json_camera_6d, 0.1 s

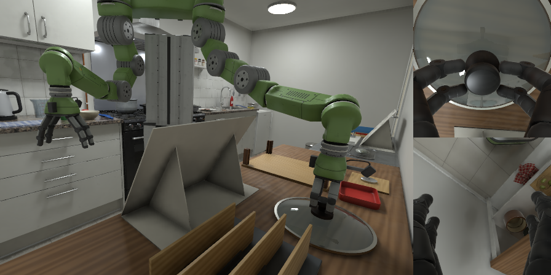R -469 15 695, -4 97 22, 100 5 -1, 126, tips 18 -74 147, 18 74 147, -18 74 147, -18 -74 147. L 315 187 564, -4 97 22, -58 16 -80, 38, tips 18 27 130, 18 -27 131, -18 -27 130, -18 28 130. Base. Camera 1192, 4 -97 -22
{"right": {"position": [-0.469, 0.015, 0.695], "rotation": [0.024, -0.222, 0.975, 0.999, 0.049, -0.013], "gripper": 0.126, "thumb": [0.018, -0.074, 0.147], "index": [0.018, 0.074, 0.147], "middle": [-0.018, 0.074, 0.147], "ring": [-0.018, -0.074, 0.147]}, "left": {"position": [0.315, 0.187, 0.564], "rotation": [0.811, 0.165, -0.561, -0.584, 0.158, -0.796], "gripper": 0.038, "thumb": [0.018, 0.027, 0.130], "index": [0.018, -0.027, 0.131], "middle": [-0.018, -0.027, 0.130], "ring": [-0.018, 0.028, 0.130]}, "base": [0.000, 0.000, 0.000]}

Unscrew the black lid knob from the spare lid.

{"right": {"position": [-0.469, 0.015, 0.695], "rotation": [0.024, -0.222, 0.975, 0.999, 0.048, -0.013], "gripper": 0.126, "thumb": [0.018, -0.074, 0.147], "index": [0.018, 0.074, 0.147], "middle": [-0.018, 0.074, 0.147], "ring": [-0.018, -0.074, 0.147]}, "left": {"position": [0.315, 0.187, 0.564], "rotation": [0.398, 0.222, -0.890, -0.916, 0.051, -0.397], "gripper": 0.037, "thumb": [0.018, 0.026, 0.130], "index": [0.018, -0.026, 0.131], "middle": [-0.018, -0.026, 0.130], "ring": [-0.018, 0.027, 0.130]}, "base": [0.000, 0.000, 0.000]}
